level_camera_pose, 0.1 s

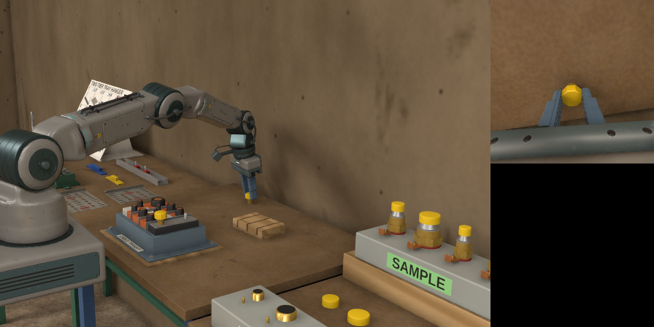R 20 600 1907, 15 99 8, -47 0 88, 28. Base. Camera 629, 0 26 97, 100 -1 0
R505650727515599508453500588028 B500500500

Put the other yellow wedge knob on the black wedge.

R503645723515599508450500587000
